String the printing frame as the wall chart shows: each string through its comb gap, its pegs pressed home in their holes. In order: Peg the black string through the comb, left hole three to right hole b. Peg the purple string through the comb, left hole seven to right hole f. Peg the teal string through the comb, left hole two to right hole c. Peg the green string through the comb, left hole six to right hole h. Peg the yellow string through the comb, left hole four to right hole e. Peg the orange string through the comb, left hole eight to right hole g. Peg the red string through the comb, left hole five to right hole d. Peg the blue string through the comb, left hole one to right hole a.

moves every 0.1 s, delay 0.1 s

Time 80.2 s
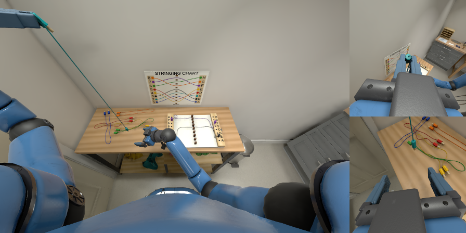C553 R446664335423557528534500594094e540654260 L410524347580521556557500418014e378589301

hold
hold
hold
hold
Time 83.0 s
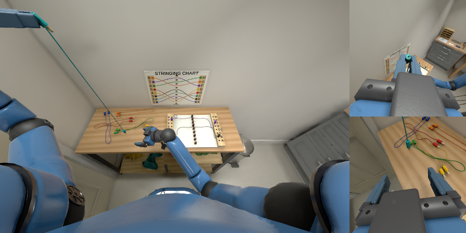C553 R446664335423557528534500594094e540654260 L410524347580521556557500418014e378589301

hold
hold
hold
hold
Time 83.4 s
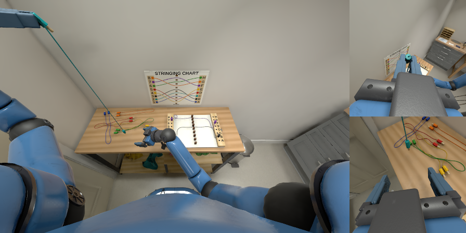C553 R446664335423557528534500594094e540654260 L410524347580521556557500418014e378589301

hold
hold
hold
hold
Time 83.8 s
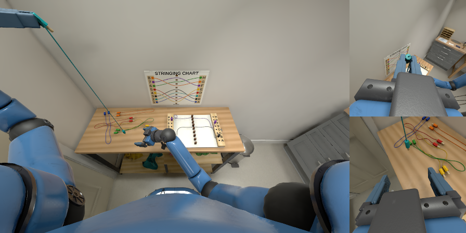C553 R446664335423557528534500594094e540654260 L410524347580521556557500418014e378589301

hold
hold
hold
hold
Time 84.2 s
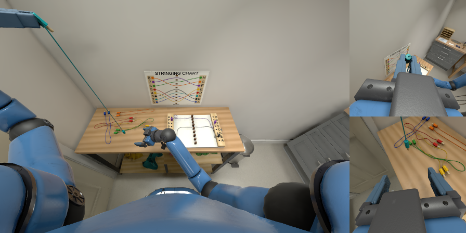C553 R446664335423557528534500594094e540654260 L410524347580521556557500418014e378589301

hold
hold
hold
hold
